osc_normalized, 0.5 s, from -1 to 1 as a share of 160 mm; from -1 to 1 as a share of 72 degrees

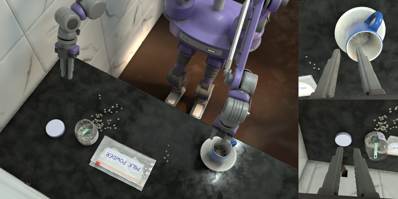R 634 -354 217, 43 6 -90, -13 99 0, 19. L 554 272 133, 10 -1 -99, 5 100 0, 30. Camera 1043 224 1346, -38 -20 -90, -49 87 1

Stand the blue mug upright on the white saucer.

[0.000, 0.000, 0.000, 0.000, 0.000, 0.000, 0.52, -0.170, 0.006, 0.454, 0.000, 0.000, 0.003, 0.25]
